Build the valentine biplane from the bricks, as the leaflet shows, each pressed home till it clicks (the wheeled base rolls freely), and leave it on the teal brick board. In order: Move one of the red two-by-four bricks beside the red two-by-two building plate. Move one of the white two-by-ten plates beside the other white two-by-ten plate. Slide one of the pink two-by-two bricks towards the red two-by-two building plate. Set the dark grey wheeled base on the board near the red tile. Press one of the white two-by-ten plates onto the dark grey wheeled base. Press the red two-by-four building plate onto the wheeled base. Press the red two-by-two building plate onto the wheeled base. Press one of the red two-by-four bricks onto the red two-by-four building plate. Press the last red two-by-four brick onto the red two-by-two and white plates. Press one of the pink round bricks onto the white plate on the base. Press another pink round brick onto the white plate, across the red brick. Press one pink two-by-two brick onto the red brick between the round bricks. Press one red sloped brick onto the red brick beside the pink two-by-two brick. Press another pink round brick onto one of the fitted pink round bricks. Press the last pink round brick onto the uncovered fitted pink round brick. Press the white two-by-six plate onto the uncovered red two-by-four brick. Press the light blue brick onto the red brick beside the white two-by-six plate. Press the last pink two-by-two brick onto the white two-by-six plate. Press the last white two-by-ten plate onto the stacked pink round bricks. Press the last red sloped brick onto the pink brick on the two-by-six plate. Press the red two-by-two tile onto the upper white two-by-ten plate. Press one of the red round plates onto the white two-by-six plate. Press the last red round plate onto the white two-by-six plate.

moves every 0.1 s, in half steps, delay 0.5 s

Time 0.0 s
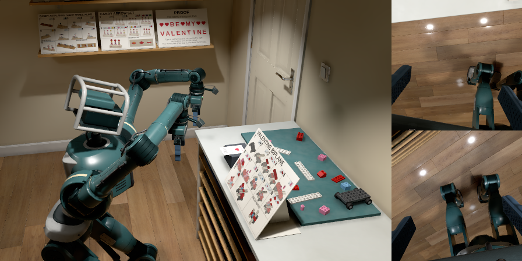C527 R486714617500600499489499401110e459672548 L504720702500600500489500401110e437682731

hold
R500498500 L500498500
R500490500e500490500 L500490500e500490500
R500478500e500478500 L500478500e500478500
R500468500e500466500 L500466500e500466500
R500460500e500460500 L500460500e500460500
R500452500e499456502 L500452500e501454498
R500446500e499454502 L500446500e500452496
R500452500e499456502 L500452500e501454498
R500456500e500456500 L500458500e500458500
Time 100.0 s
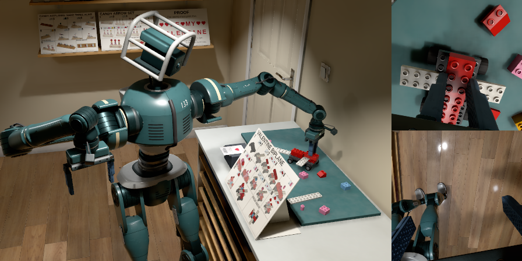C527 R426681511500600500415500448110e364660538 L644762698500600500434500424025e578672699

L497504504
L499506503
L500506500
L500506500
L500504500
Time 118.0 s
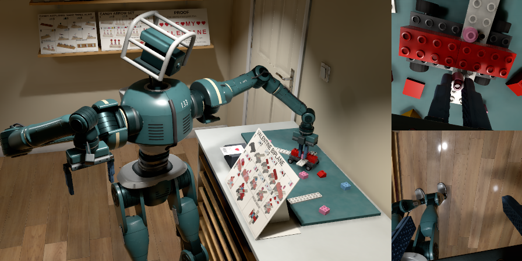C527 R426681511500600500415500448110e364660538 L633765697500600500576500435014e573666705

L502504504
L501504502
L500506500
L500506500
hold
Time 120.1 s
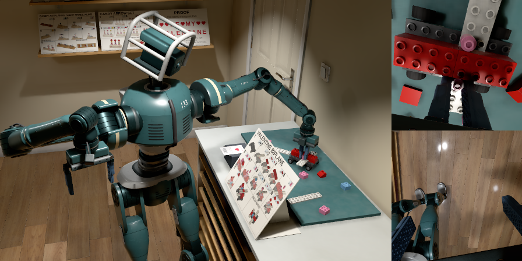C527 R425681511500600500415500448110e364660538 L634768698500600500576500435014e574668703

L500498500
L499484498
L496464495500500500525
L492454475500506500500
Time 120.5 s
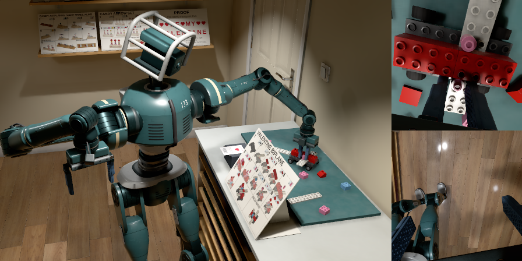C527 R426681511500600500415500448110e364660538 L634768698500600500576500435024e574668703

L490454447500514500500
L489482423500524500500
L489514412501532502500
L489540418501532502500
L492550437500528500500
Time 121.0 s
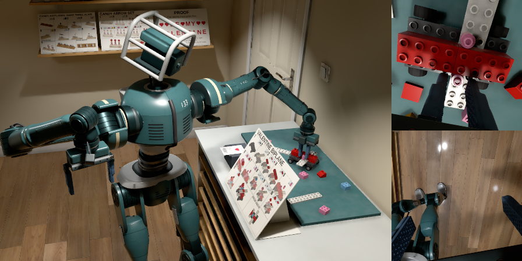C527 R426681511500600500415500448110e364660538 L634765698500600500576500435028e573666705

L496548464500518500500
L500538487499508498500
L499524498
L500510500
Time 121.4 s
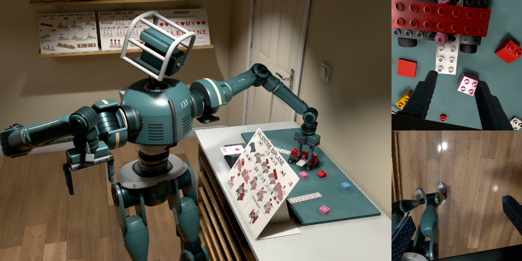C527 R425681511500600500415500448110e364660538 L632761683500600500564500423048e573665705

hold
hold
L500510500
L500522500
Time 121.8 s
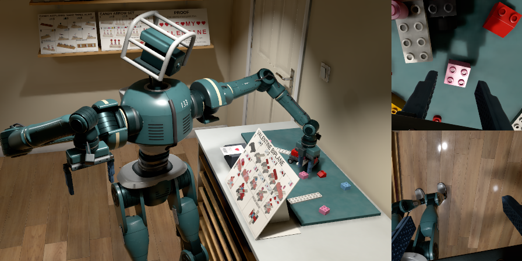C527 R426681511500600500415500448110e364660538 L631770674500600500553500415048e578668700

L500528500
L500524500
L500516500
L500510500
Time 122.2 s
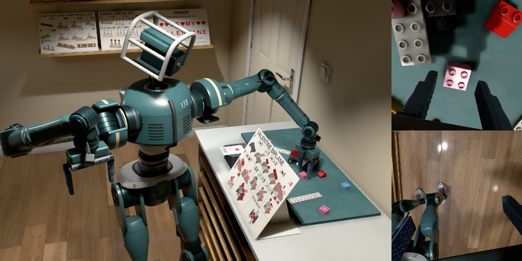C527 R426681511500600500415500448110e364660538 L631771674500600500553500415048e578669699

hold
hold
L500500500500500500472
hold
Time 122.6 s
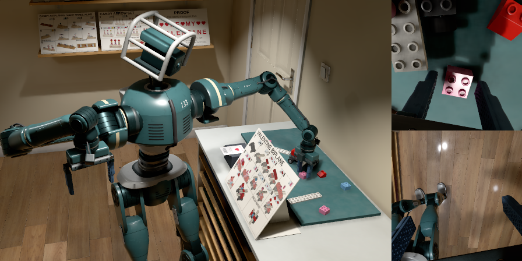C527 R426681511500600500415500448110e364660538 L631776674500600500553500415048e580670697

hold
hold
hold
hold
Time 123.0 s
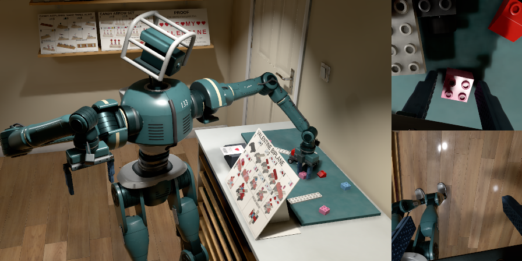C527 R426681511500600500415500448110e364660538 L631778674500600500553500415048e581671696

hold
hold
L500478500
L500454500
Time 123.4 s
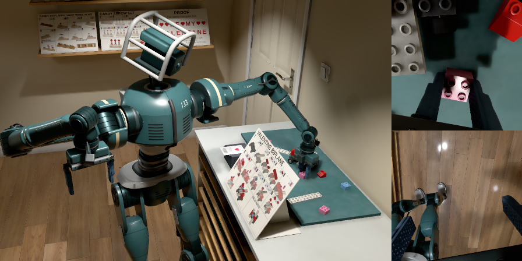C527 R426681511500600500415500448110e364660538 L631778674500600500553500415031e581671696

L500428500e473482535
L499412503501502502500e465480539
L501418506501508502500e469482533
L503434512500520500500e475488526
L508446521500538500500
L510452531500554500500
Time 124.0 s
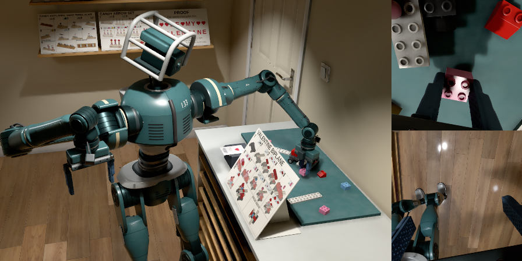C527 R426681511500600500415500448110e364660538 L631771674500600500553500415031e579669698

L515462540500562500500
L516474548500564500500
L519486553500564500500
L518494556500564500500
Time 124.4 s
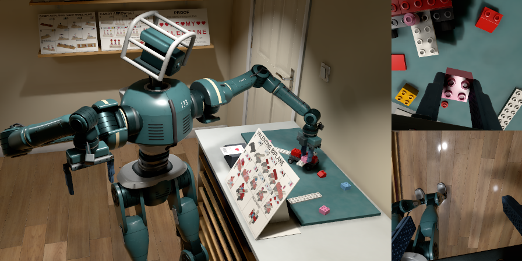C527 R426681511500600500415500448110e364660538 L631755676500600500544500410031e572665705

L518502556500566500500
L519510553502566499500
L518520551502562499500
L516528543499556498500
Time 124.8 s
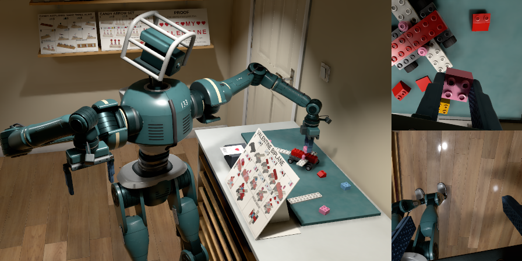C527 R426681511500600500415500448110e364660538 L634748685500600500500500400031e569664708

L512538530499538498500
L505544515502520499500
L503542505502508499500
L501536502
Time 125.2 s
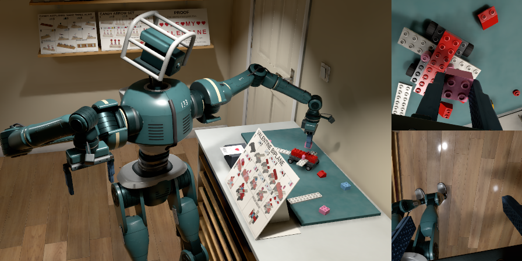C527 R426681511500600500415500448110e364660538 L638749697500600500455500411031e569665708

L501522502
hold
hold
hold
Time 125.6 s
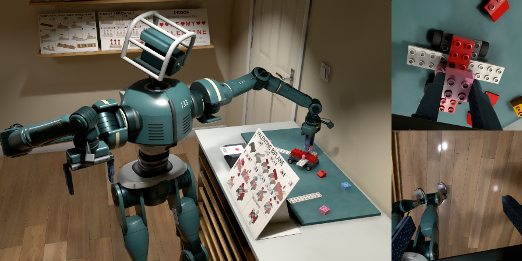C527 R426681511500600500415500448110e364660538 L640757702500600500435500424031e573668705

L499502498
L501506497503500501500
L501508497
hold
L500504500
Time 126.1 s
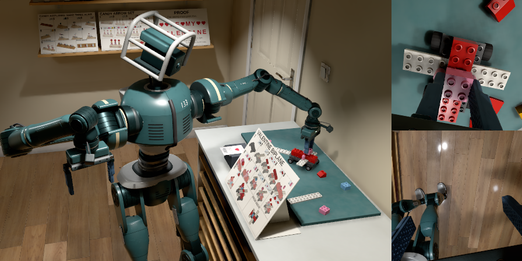C527 R426681511500600500415500448110e364660538 L641761702500600500435500424031e574670704

L500504500
hold
L500502500
hold
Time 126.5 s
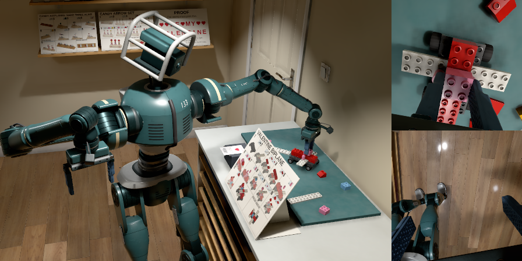C527 R426681511500600500415500448110e364660538 L641762702500600501435501424031e575670703

hold
L500508500
L500514500
L500522500
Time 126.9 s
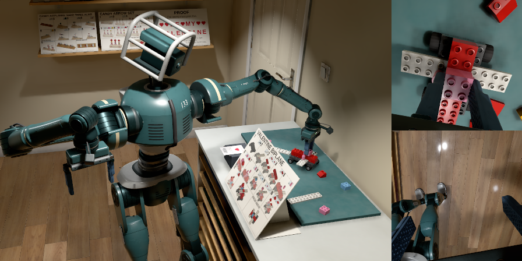C527 R426681511500600500415500448110e364660538 L641762702500600501435501424031e575670703

L500530500
L500526500
L500524500
L499514498
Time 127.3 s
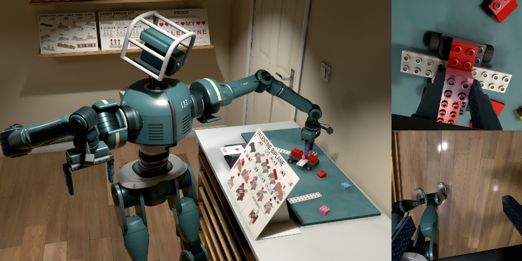C527 R425681511500600500415500448110e364660538 L641762702500600501435501424031e576670702

L500504500
L498502501
L498502501
hold
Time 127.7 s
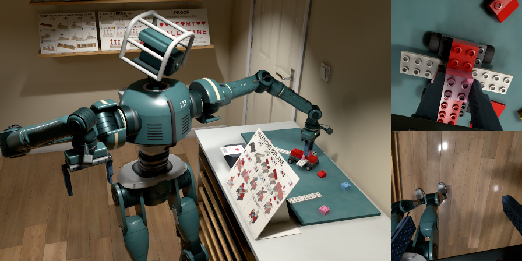C527 R425682510500600500415500448110e364660538 L641763702500600501435501424031e577671701

hold
hold
hold
hold
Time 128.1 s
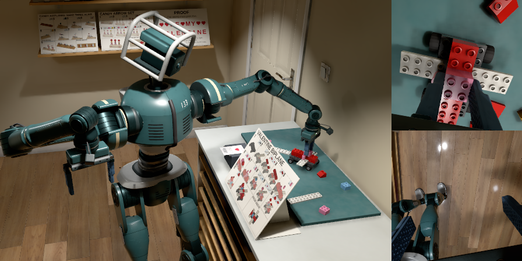C527 R426681511500600500415500448110e364660538 L641763702500600501435501424031e576670702

L500502500498500501510
L500502500498500501509
hold
hold
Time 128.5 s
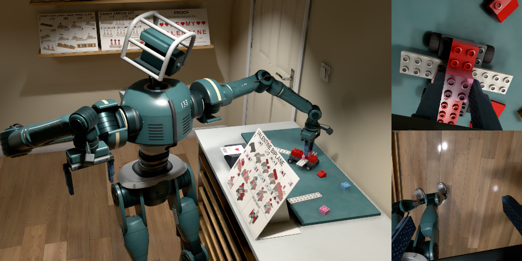C527 R426681511500600500415500448110e364660538 L641763702500600501435501424031e576670702

L500498500500500500509
L500482500
L500460500
L503442492500494500500
L509432482500486500500e487492515
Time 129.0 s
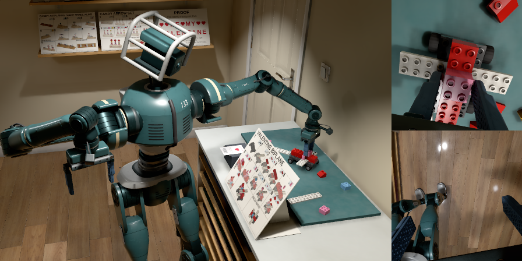C527 R426681511500600500415500448110e364660538 L641764702500600500435500424040e576671702

L518444464500468500500e500496500
L525464450500448500500e515504486
L530484439501436502500
L534496437500430500500
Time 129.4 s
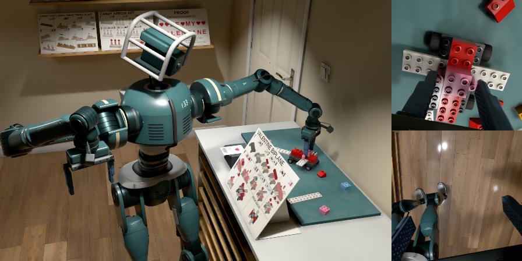C527 R426681511500600500415500448110e364660538 L641760702500600500435500424049e574669704

L534512437500428500500
L529526441498428501500
L524544453498436501500
L517558467500444500500
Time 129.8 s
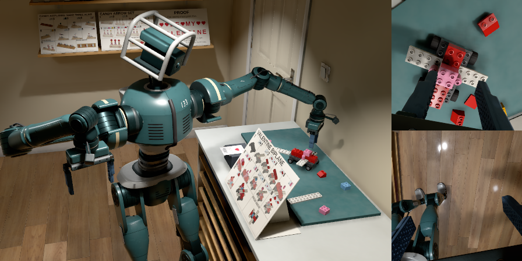C527 R426681511500600500415500448110e364660538 L644748695500600501453501412049e574668704

L510570484500462500500
L505576493499482498500
L502568499
L500552500
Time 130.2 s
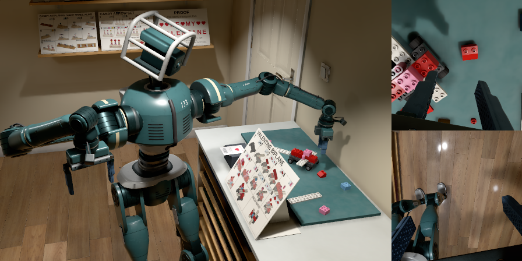C527 R426681511500600500415500448110e364660538 L651750682500600500503500400049e581671695

L500530500
hold
hold
L500510500
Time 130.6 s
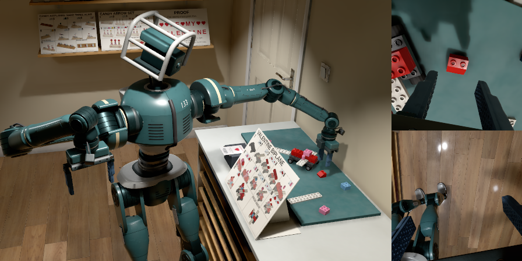C527 R426681511500600500415500448110e364660538 L653764677500600500532500405049e587676686

L498524501
L497528499
L500524500
L500516500
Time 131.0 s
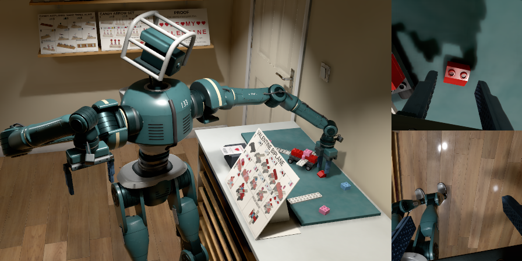C527 R426681511500600500415500448110e364660538 L653772677500600500532500405049e588679682

L500510500
L500504500
hold
hold
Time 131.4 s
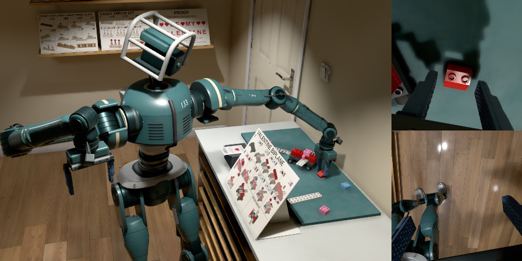C527 R426681511500600500415500448110e364660538 L653775677500600500531500405049e589681680

L500500500500500500472
hold
L500500500
hold
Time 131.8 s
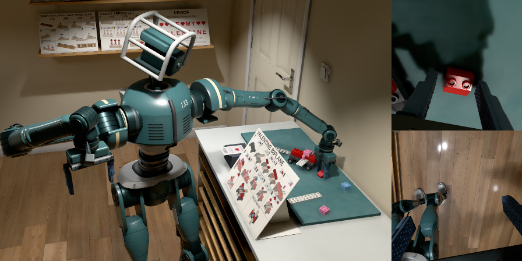C527 R426681511500600500415500448110e364660538 L653778678500600500531500405049e589683679

hold
hold
hold
hold
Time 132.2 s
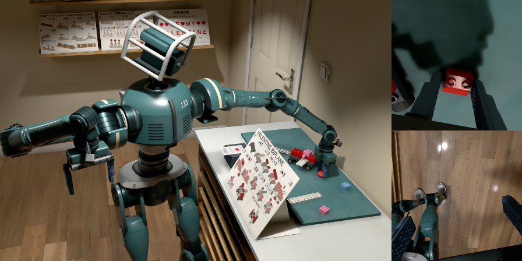C527 R426681511500600500415500448110e364660538 L653778677500600500531500405033e589683679

L500478500
L500452500
L499434503500498500500
L497432504500496500500
L498446505501488502500
L498464505501476502500
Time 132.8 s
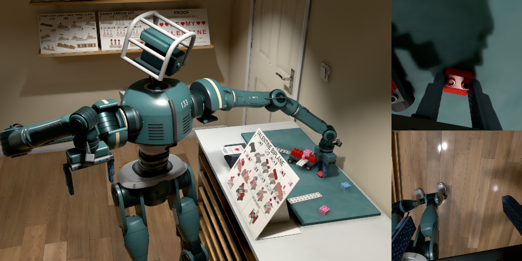C527 R426681511500600500415500448110e364660538 L653778677500600500531500405031e589683679

L498474505500460500500
L498476510500448500500
L495476513498440501500
L494478516498434501500
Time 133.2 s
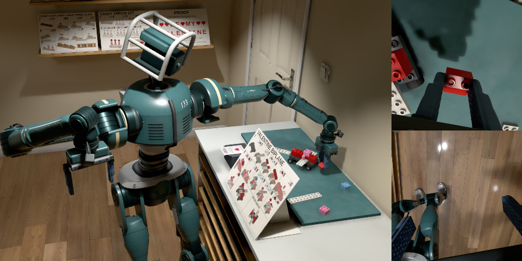C527 R426681511500600500415500448110e364660538 L653764678500600500533500406031e586676686

L494484520500432500500
L495488522501432502500
L493490523501432502500
L492494524500432500500
